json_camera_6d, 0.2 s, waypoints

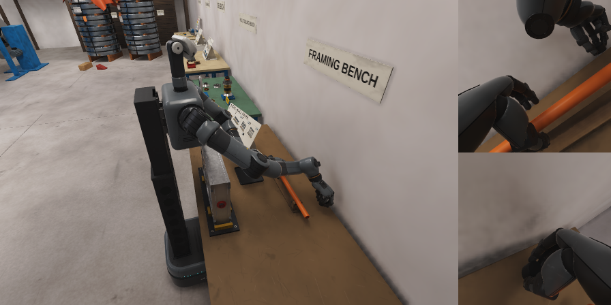R 489 255 1222, 4 82 57, 67 40 -62, 24, tips 17 25 123, 25 66 125, 6 66 124, -14 43 56. L 302 124 1371, 39 70 60, -90 44 7, 55, tips 17 -11 124, 27 -82 125, 6 -82 125, -16 -83 121. Base. Camera 984, -3 -82 -57
{"right": {"position": [0.489, 0.255, 1.222], "rotation": [0.740, -0.407, 0.536, 0.671, 0.404, -0.621], "gripper": 0.024, "thumb": [0.017, 0.025, 0.123], "index": [0.025, 0.066, 0.125], "middle": [0.006, 0.066, 0.124], "ring": [-0.014, 0.043, 0.056]}, "left": {"position": [0.302, 0.124, 1.371], "rotation": [0.209, 0.563, -0.800, -0.895, 0.439, 0.075], "gripper": 0.055, "thumb": [0.017, -0.011, 0.124], "index": [0.027, -0.082, 0.125], "middle": [0.006, -0.082, 0.125], "ring": [-0.016, -0.083, 0.121]}, "base": [0.000, 0.000, 0.000]}

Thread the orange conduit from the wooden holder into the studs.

{"right": {"position": [0.489, 0.255, 1.222], "rotation": [0.740, -0.407, 0.536, 0.671, 0.404, -0.622], "gripper": 0.009, "thumb": [0.020, 0.056, 0.112], "index": [0.024, 0.049, 0.119], "middle": [0.006, 0.052, 0.118], "ring": [-0.014, 0.043, 0.056]}, "left": {"position": [0.308, 0.135, 1.381], "rotation": [0.208, 0.562, -0.801, -0.895, 0.439, 0.075], "gripper": 0.055, "thumb": [0.017, -0.011, 0.124], "index": [0.027, -0.083, 0.125], "middle": [0.006, -0.083, 0.125], "ring": [-0.016, -0.083, 0.121]}, "base": [0.000, 0.000, 0.000]}
